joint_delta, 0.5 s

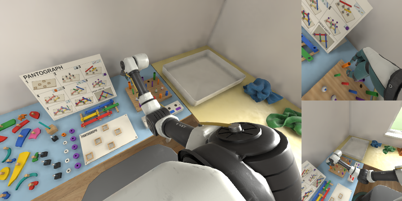R joints 37 -1 78 9 -78 -15, 624 -191 133, -1 1 -100, 96 29 0, 14, tips 15 26 124, 15 68 126, 7 43 73, -10 41 66, -21 39 59. Torso joints 361. Base. Head -29 54. Camera 70 -38 702, 50 -28 -82, -48 -88 1

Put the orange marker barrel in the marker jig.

R537486383443595557501t500500500i500500500m500500500r500500499l500500500 E500500
